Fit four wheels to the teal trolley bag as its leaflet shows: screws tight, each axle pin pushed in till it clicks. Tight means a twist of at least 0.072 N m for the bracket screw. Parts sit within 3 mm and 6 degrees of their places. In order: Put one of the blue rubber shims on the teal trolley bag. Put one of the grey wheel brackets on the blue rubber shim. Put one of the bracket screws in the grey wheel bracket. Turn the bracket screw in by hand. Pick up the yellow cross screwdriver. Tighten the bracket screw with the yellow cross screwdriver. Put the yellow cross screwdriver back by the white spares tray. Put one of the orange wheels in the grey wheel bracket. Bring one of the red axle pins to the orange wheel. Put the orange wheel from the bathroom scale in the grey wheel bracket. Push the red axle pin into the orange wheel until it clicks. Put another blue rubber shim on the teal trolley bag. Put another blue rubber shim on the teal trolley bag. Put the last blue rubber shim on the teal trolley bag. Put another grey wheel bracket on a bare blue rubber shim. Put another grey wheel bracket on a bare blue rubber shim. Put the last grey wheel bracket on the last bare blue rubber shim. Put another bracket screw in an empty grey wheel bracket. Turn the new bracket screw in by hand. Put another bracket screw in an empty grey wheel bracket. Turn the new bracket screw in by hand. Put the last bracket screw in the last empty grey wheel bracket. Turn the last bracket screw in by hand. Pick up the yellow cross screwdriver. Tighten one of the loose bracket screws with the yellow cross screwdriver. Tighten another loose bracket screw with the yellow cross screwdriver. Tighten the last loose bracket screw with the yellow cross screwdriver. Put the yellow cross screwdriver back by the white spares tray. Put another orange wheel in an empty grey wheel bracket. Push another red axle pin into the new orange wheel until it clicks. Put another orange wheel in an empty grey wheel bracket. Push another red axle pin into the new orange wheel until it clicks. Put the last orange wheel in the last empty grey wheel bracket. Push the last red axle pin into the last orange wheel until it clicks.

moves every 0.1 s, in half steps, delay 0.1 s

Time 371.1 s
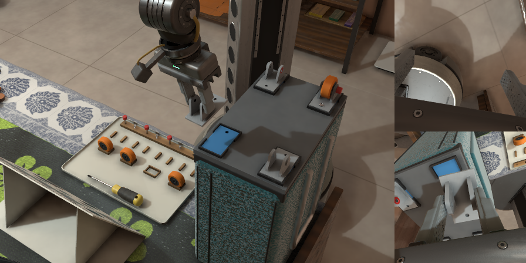C544 R504652416519598505424511564035e457575463 L696732577499600500531500405110e718609605

R548564480489480519500
R520572489491486513500
R503554495495492507500
R497526500
hold
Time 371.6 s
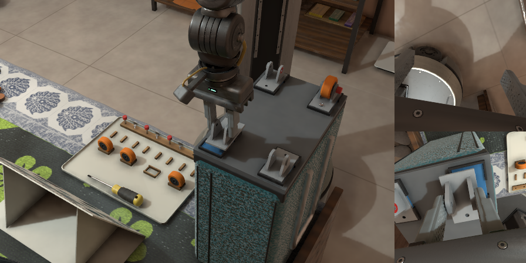C544 R510666413507600501416506554035e466579457 L696732577500600500531500405110e718609605

hold
hold
R493510510495502497500
R487518518493502493500
R487520515
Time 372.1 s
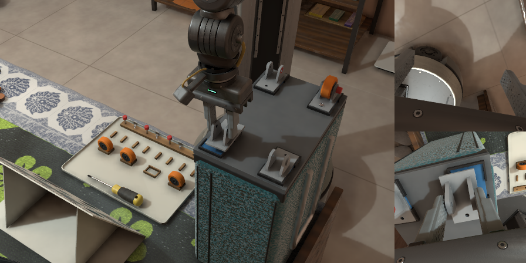C544 R509668415510599498417510555035e461581459 L696732577499600500531500405110e718609605

R494512505
R497508498
R496504495
R496502499495500504500
R495502504490500507500
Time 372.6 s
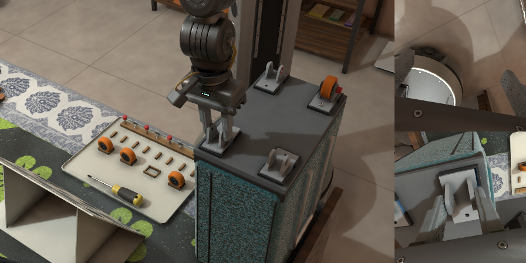C544 R508669415509599496417510555035e459582459 L697732577499600500531500405110e718609605

R496502502494500513500
R498502499502500514500
R501504498508500513500
R504504498506500512500
hold
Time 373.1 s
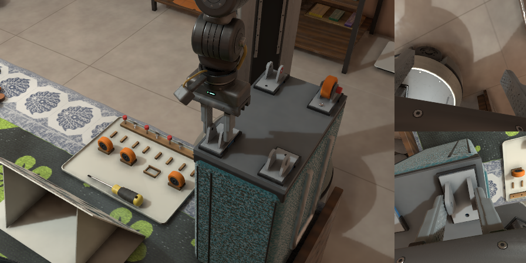C544 R508670416500600498416501554035e466581456 L697732577499600500531500405110e718609605

hold
hold
R500500500500500500510
R500500500500500500509
hold
hold
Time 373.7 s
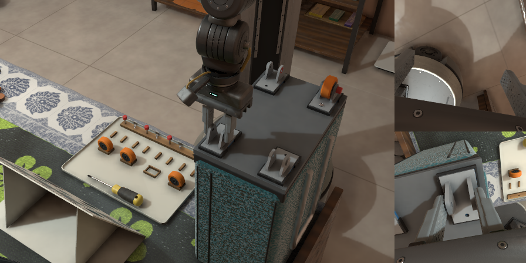C544 R508670415499600498416500554044e466581456 L696732577499600500531500405110e718609605

hold
hold
R500488500
R500466500
R502454511506496499500
R504460532513490495500
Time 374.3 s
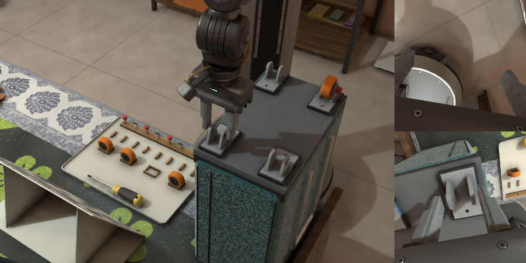C544 R509665416499600499416500554044e466578457 L696732577499600500531500405110e718609605

R504472554521482491500
R503482568525476488500e482484515
R502490580526474487500e481482516
R501498589528472485500e474492516
R499506592527472482500
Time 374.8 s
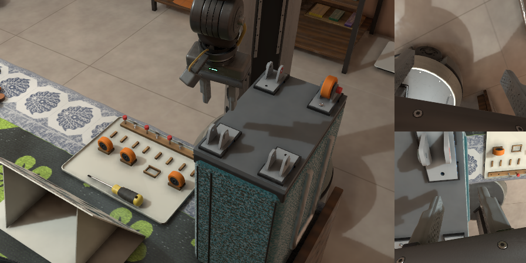C544 R510661434507598520407500536044e461574461 L696732577499600500531500405110e718609605

R494514591525472481500
R493526593524470480500
R492534595522468479500
R490542594518468478500
R486548593516468477500
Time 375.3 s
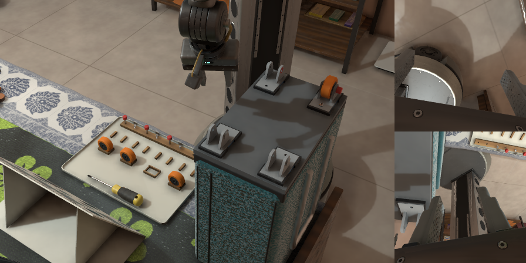C544 R508668459515589542401513508044e451582464 L696732577499600500531500405110e718609605

R483558591513468475500
R479566588510466475500
R480574584506466475500e461566517
R479580581502466477500e463578518
R477586577499466477500
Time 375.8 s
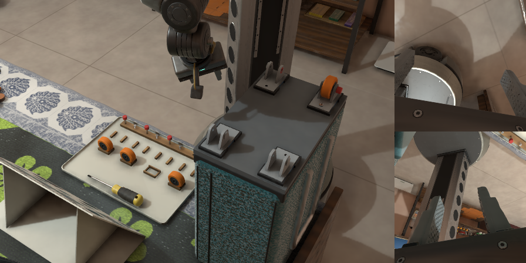C544 R503684479519583552407532483044e441598469 L696732577499600500531500405110e718609605

R475590573493466478500
R475592566491466479500e476568520
R474596560487466481500e478566521 Le499496494
R475596556483468483500e483558520
R474596550479468485500e485554521
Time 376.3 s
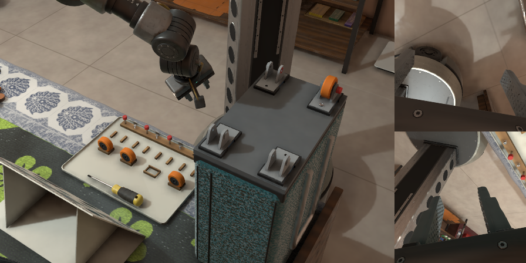C544 R497711496518585550425544451044e436614473 L696732577499600500531500405110e718609605

R476596544478468487500e489562522
R477596540475468490500e491558520
R476592534473468493500e498550513
R476590530472468495500e499556519
R480588525471470496500e497560525
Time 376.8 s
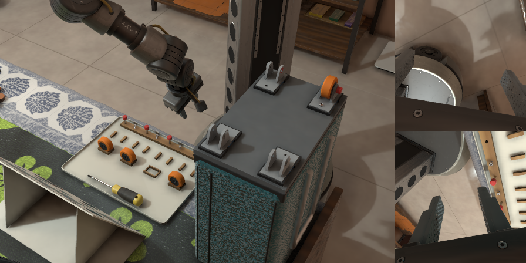C544 R491734506512593535446535424044e435629477 L696732577499600500531500405110e719609605

R482586522470472498500
R482584519469472502500
R484580513468472504500
R486574510470472504500
R488564506472476505500
